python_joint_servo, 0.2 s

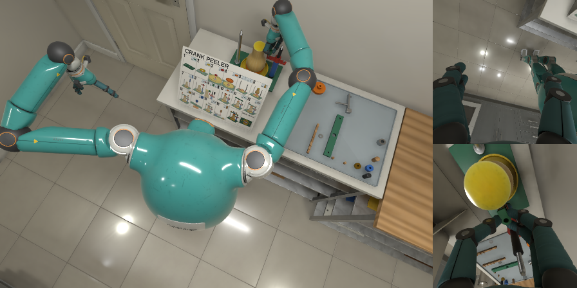R joints 106 48 -86 52 -77 92 -117, 617 -254 196, 3 -3 -100, 79 -61 4, 5, tips 0 -12 145, 12 11 146, -12 9 146. L joints 105 127 -70 127 -60 104 -63, 232 430 278, 0 0 -100, 0 -100 0, 126, tips 0 75 145, 12 -74 147, -12 -74 147. Torso joints 477. Base. Camera -172 -125 1131, 30 5 -95, 16 -99 0
right.servo_j([1.856, 0.845, -1.502, 0.900, -1.341, 1.609, -2.050])
right.gripper.move(0.005)
right.move_thumb(0.000, -0.012, 0.145)
right.move_index(0.012, 0.011, 0.146)
right.move_middle(-0.012, 0.009, 0.146)
left.servo_j([1.824, 2.219, -1.226, 2.218, -1.043, 1.808, -1.099])
left.gripper.move(0.126)
left.move_thumb(0.000, 0.075, 0.145)
left.move_index(0.012, -0.074, 0.147)
left.move_middle(-0.012, -0.074, 0.147)
torso.move(0.477)
base.move(0.000, 0.000, 0.000)

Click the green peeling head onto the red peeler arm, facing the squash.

right.servo_j([1.852, 0.846, -1.502, 0.905, -1.343, 1.604, -2.048])
right.gripper.move(0.000)
right.move_thumb(0.000, 0.004, 0.137)
right.move_index(0.012, -0.003, 0.140)
right.move_middle(-0.012, -0.003, 0.141)
